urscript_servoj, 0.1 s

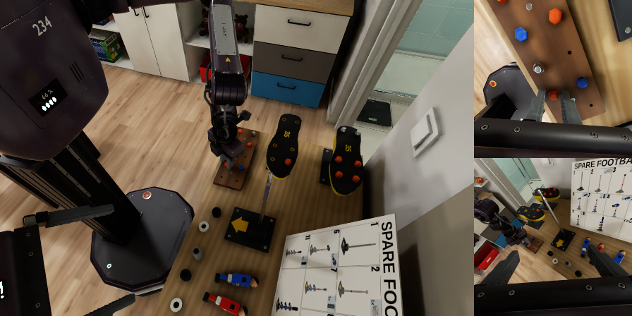R joints -38 56 67 144 -71 22 -79, 370 -241 334, 53 64 -56, 56 -76 -33, 110. L joints 88 37 -116 107 -64 -9 35, 406 146 32, 0 0 -100, 83 -55 0, 24. Torso joints 736. Base. Camera 551 -282 669, -15 57 -81, 97 25 0
servoj([-0.6597, 0.9795, 1.1740, 2.5155, -1.2346, 0.3765, -1.3861]) # right
rq_move(0) # right
servoj([1.5430, 0.6423, -2.0259, 1.8728, -1.1240, -0.1589, 0.6153]) # left
rq_move(199) # left
set_torso([0.736])
set_base([0.000, 0.000, 0.0000])

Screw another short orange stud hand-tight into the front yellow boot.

servoj([1.5330, 0.6396, -2.0295, 1.8645, -1.1142, -0.1659, 0.6090]) # left
set_base([0.000, 0.000, -0.0001])
